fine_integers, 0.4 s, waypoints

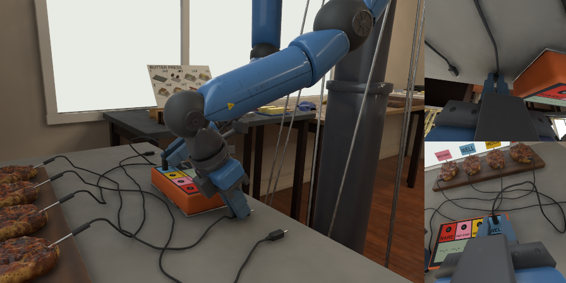R 456 -116 912, 83 -8 -56, -9 -100 0, 26. L 421 91 859, -51 3 -86, -6 -100 0, 11. Base. Camera 797 497 1132, -58 -77 -25, -80 60 2
45585,-11562,91157,27304,-1231,14539,2556,42117,9071,85883,-30129,944,8315,1058,0,0,0

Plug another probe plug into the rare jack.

42998,-13554,92104,28930,-1284,11242,2556,42378,8391,89747,-31074,991,4315,0,6,18,2
